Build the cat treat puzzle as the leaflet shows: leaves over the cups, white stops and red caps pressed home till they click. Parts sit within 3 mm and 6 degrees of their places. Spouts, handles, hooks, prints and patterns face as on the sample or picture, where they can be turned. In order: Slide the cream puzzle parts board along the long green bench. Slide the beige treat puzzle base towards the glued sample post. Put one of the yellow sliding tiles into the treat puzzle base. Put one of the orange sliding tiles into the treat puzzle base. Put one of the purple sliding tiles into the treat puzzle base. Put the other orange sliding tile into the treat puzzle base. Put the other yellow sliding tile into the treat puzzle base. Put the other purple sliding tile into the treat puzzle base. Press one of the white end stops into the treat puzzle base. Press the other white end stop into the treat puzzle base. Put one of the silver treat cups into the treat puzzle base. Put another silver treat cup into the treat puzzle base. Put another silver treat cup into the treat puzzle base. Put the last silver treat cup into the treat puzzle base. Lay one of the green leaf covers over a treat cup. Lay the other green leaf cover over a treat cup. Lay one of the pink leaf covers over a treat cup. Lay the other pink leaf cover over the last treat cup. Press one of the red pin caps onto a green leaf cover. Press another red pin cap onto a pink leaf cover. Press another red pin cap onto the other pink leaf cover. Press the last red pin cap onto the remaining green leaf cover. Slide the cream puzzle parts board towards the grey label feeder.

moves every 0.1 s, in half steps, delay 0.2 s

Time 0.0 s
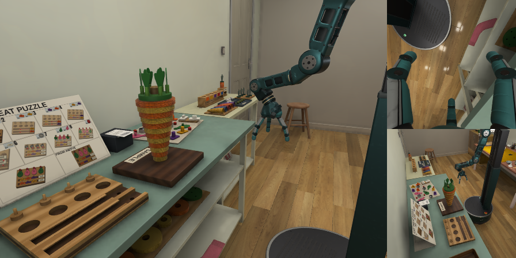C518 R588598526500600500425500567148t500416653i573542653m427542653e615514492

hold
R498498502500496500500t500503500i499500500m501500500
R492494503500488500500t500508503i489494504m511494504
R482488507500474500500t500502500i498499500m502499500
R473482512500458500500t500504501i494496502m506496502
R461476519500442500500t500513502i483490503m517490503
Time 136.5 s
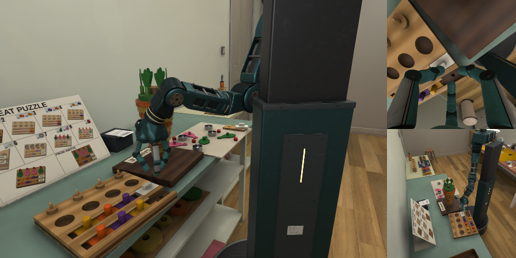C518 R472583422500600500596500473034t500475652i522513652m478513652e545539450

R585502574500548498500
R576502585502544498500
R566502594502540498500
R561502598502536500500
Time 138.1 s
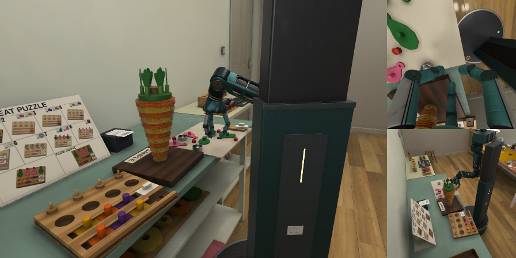C518 R522582499500600499519499402035t500475652i522513652m477513652e585543461

R553500603502536500500
R553500603502534498500
R551500601504532498500
R553500603504532498500
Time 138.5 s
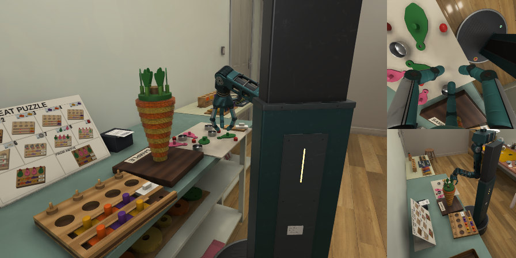C518 R533582519499600499493499400035t500475652i522513652m477513652e578544459

R553500603502532500500
R553500603502530500500
R555500601502530498500
R555500601502530498500
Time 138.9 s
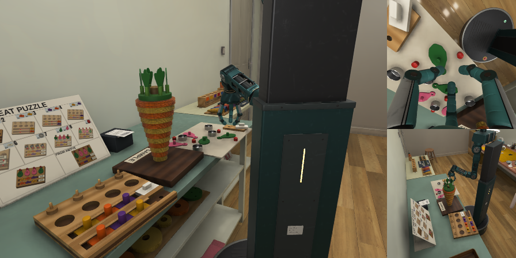C518 R545582540499600499470499405035t500475652i522513652m477513652e570544468

R553500603502532498500
R551502601502532500500
R546516587502528500500
R537530570500524498500
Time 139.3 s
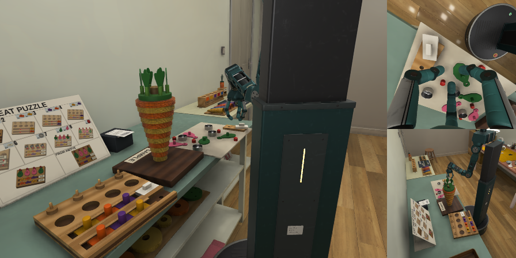C518 R556583561500600500450499414035t500475652i522513652m477513652e566542485

R521536543500516498500
R507530518
R502518502
hold
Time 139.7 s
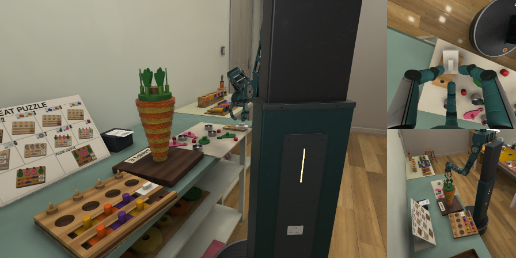C518 R561589571500600499439499420035t500475652i522513652m477513652e565540493

R500500500502500500500
hold
R500502500t500502500i498499500m502499500
R500512500t500504500i496498500m504498500
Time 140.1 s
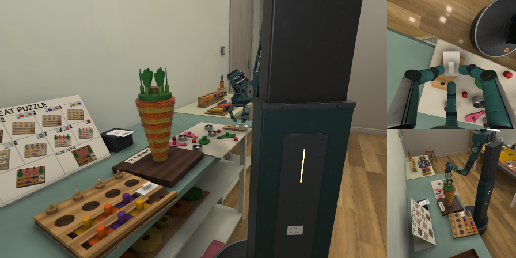C518 R561590571500600500440500420035t500475652i522513652m477513652e565540493

R500520500t500504500
R500524500t500504500i496498500m504498500
R500524500t500504500i496498500m504498500
R500518500t500504500i496498500m504498500
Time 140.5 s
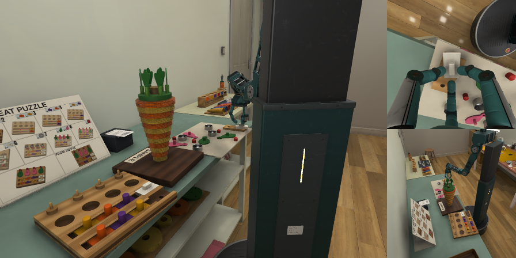C518 R561593571500600500440500420026t500479652i519511652m481511652e565540493

Rt500504500i496498500m504497500
R500502502t500504500i496498500m504497500
Rt500504500i496498500m504497500
Rt500505500i499500500m505497500
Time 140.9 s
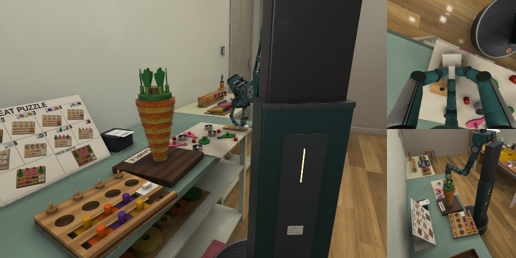C518 R561595571500600500440500420017t500484652i515509653m486508653e565540493

R500500500t500499500m505497500
R500490500t500503498i496498498m503498498
R500476498t500508496i488493494m508495494
R495452488500498500500t500512494i484491491m512493492
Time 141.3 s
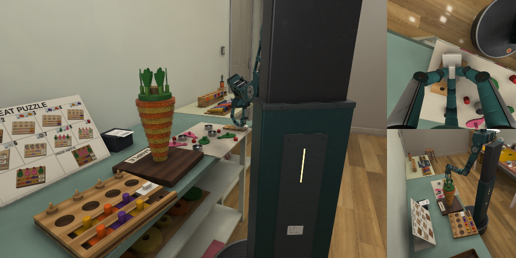C518 R561595571500600500440500420014t500484653i515509653m489506653e565540493

R486436473500494500500t500511495i486492493m511494494
R470440446500490500500
R457456423500486500500t500511495i485491492m511494494
R450476407498482500500t500513494i484490490m513493492
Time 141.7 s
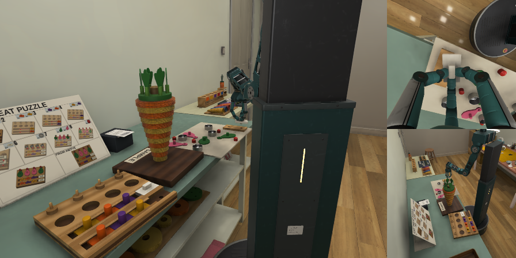C518 R558584566500600501443501418010t500486652i513508652m490506651e565541489

R445490403498482500500t500514493i482489489m514492491
R445500399498480500500i482489489
R445502399498480500500i482489489
R445502401498482500500i482489489
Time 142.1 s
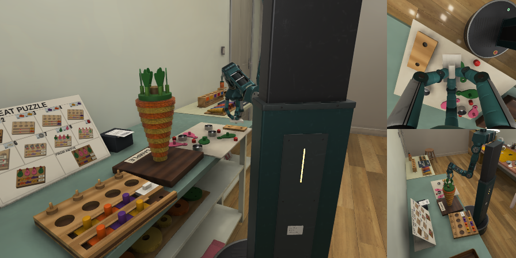C518 R547580546500600501454501411010t500486652i513508652m491505651e567544474

R445500401500482500500
R445502401500482500500i482488489
R445502401498480502500i482488489
R445502401498480502500i482488489
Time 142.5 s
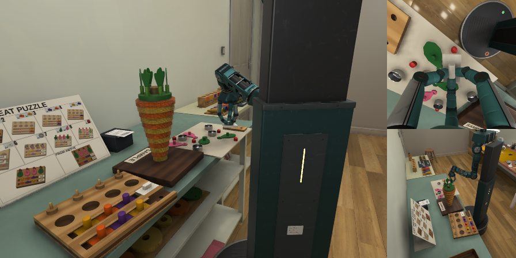C518 R536581525501600501466501406010t500486652i513508652m491505651e574544464

R445500401498482500500i483488489
R443500402498482500500i483488489
R443502404498482500500i483488489
R439502404498480502500i483488489
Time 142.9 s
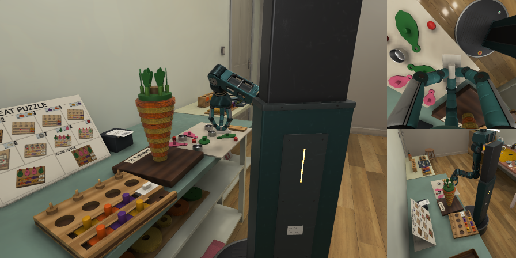C518 R525580505501600501479501402010t500486652i513507652m491505651e579544463

R433500404500478506500i483488489
R424496407501474510500i483487489
R413494406501470512500i483487489
R411494402501470512500i483487489
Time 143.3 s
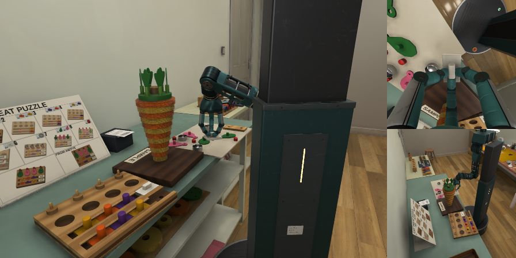C518 R512580485497600502495502400010t500486652i513507652m491505651e575544466

R417496399499472510500t501514493i483487489
R423498395499474508500t501514493i483487489m513493492
R429498393499476508500t501514493i483487488
R434498390496478504500t501514493i483487488
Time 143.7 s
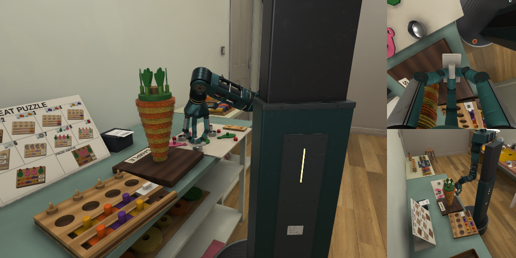C518 R495579465490599502515503401010t500486652i513507652m491505651e563544463

R443500392496480502500i483487488
R449500395496482498500i483487488
R455502397498484496500i483486488
R461502398498488494500t501514492i483486488
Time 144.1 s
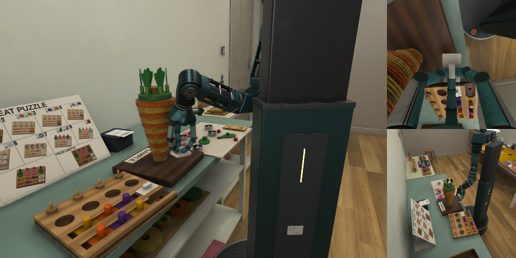C518 R483579442489599499529502404010t500486652i513507652m491505651e551541455

R469504402499490492500t501514492i483486488
R478508409501492488500t501514492i483486488
R487512421503496486500t501514493i484486489
R495508450503498490500t501514493i484486489
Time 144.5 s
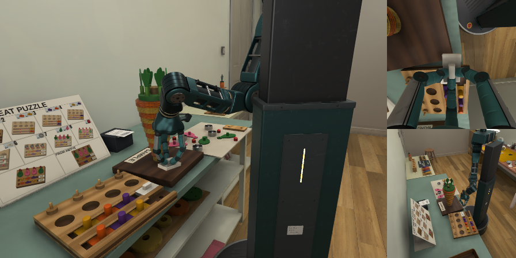C518 R476581422495600499536501407010t500486652i513507652m491505651e539535443

Rt501514493i484486489
Rt501512494i486487490m510495495
R500498504498500500500t501510495i488489492m507496497
Rt501511495i488489492
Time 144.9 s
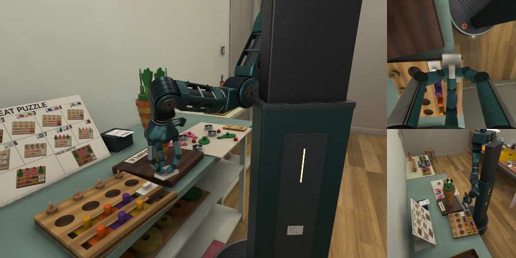C518 R476582415500600501537501407010t500486652i513507652m491505651e535531438

Rt501511495i488488492
Rt501511495i488488492
R500500502t501511495i488488492m507496496 B500500502
R498500506500502500500t501511495i488488492 B500500506
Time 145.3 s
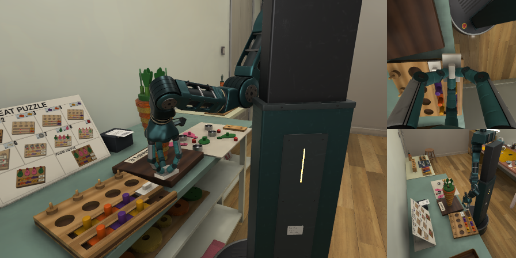C518 R475581416500600500537500407010t500486652i513508652m490506652e535531439

R499500508t501511494i488488491 B500500512
R497500508500504500500t501511494i488488491 B500500516
R497500510500504500500t501511494i488488491 B500500519
R495500514500504500500t501511495i487488492 B500500520
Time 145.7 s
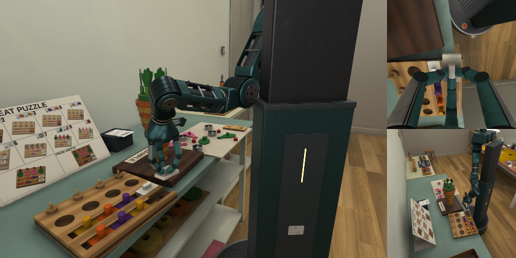C518 R476582414500600500538500408010t500486652i513508652m490506652e535531438

R495500520500506500500t501511495i487488492 B500500522
R494498524500508500500t501511495i487488492 B500500521
R492498525500508500500t501511494i487488491 B500500520
R492500525500506500500t501511494i487488491 B500500518
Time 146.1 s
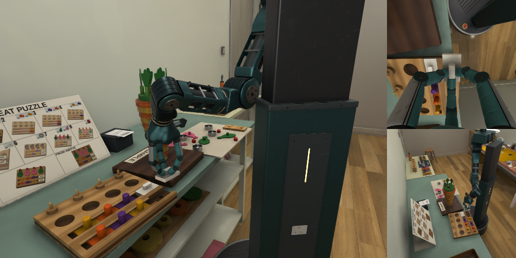C518 R477581412500600500540500408010t500486652i513508652m490506652e535532438

R492500525502506500500t501511494i487488491m506496496 B500500516
R493500522502506500500t501511494i487487491 B500500512
R495500518500506500500t501511495i487487491m506497497 B500500507
R495500516500506500500t501511495i487487491
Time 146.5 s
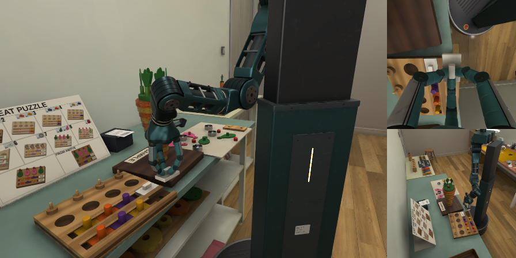C518 R476581413500600500540500408010t500486652i513508652m490506652e534532438

R495500514500504500500t501511495i487487491
R497500510500502500500t501511494i487487491
R498500506500502500500t501511494i487487491
Rt501511494i487487491
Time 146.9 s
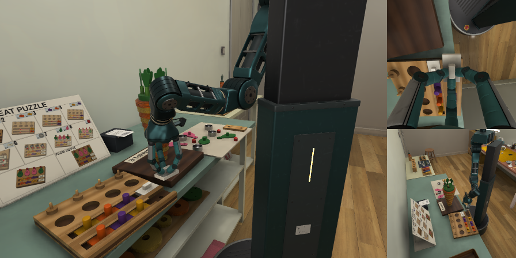C518 R476582415500600500538500407010t500486652i513508652m490506652e534532439

Rt501511495i487487491
Rt501511495i487487491
Rt501511495i487487491
Rt501511494i487487491
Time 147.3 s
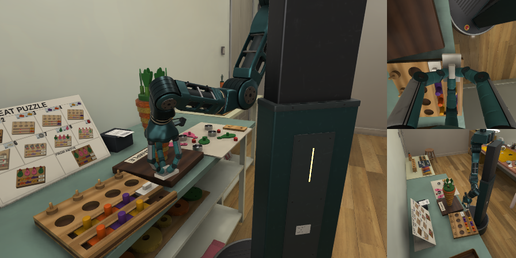C518 R475582416500600500537500407010t500486652i513508652m490506652e534532439

Rt501511494i487487491
Rt501511494i487487491
R495500492500498500500t501511495i487487491
R491502483t501511495i487487491
R484514471500494500500t501511495i487487491
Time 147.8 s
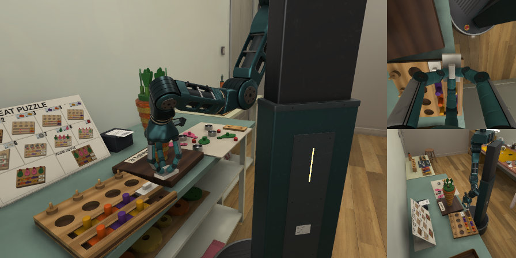C518 R475582416500600500537500407010t500486652i513508652m490506652e534532439

R479528461500492500500t501512494i487487490m505497497
R482534467t501512494i487487490m506497497
R491532483498498502500t501513493i485486489m508495496
R498520496t501515492i484485488m510494494
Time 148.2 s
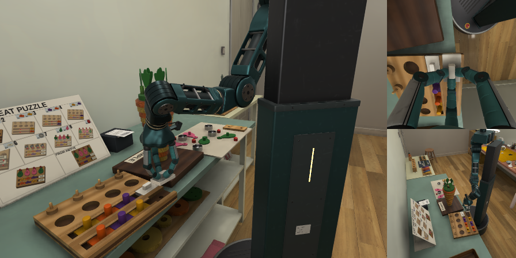C518 R472586409500600500541500409010t500486652i513507652m490506652e530528434

Rt501515492i484484488
R500500500t501514493i484485489
Rt501513493i486485489m509495495
Rt501510495i489488492m505497498
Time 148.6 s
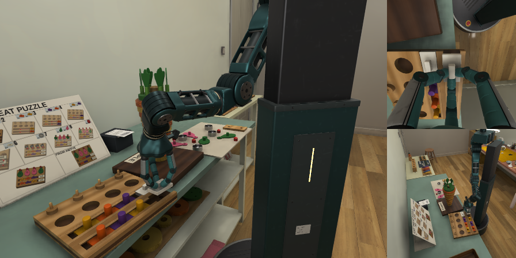C518 R471589408500600500541500409010t500486652i513507652m490506651e530528434

R498506498499498492500t501511495i488487492
R498514498501498484500t501511494i487487491
R498518500499500482500t501512494i487487491
R498518502495500486500t501512494i487487491
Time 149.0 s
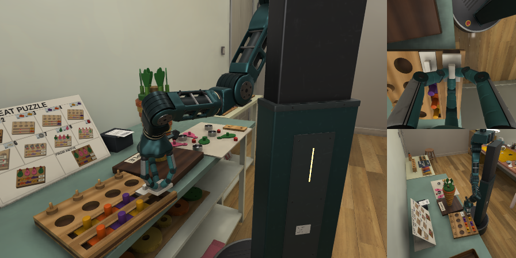C518 R471590408503600499542498409010t500486652i513508652m490506652e527526433

R494514504495500492500t501511494i487487491
R492510505t501511494i487487491
R494508500502500504500t501511494i487487491
R500508496505500510500t501511494i487487491
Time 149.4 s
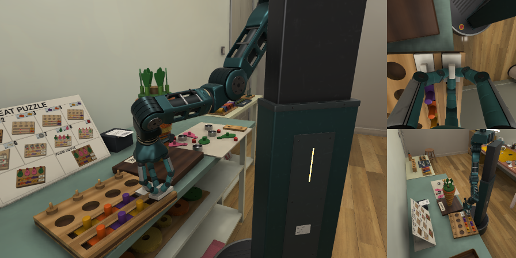C518 R470594408512599498541493409010t500486652i513508652m490506652e523523432

R504508498505500516500t501512494i486486490m507496496
R508508499501500518500t501513493i485485489m509495495
R506506502499500514500t501514493i485485489
Rt501514493i484485489
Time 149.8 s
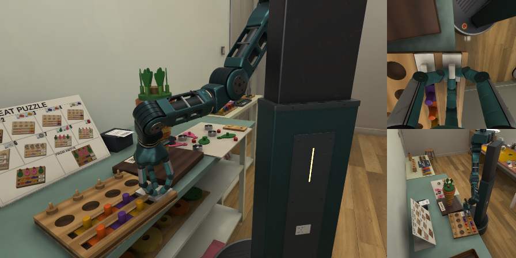C518 R470595408505600500542498409010t500486652i513508652m490506652e527526433

R500502500t501513493i485485489
Rt501513494i486486490
Rt501514493i484484488m510494495
R500508500t501521488i476480481m519489488
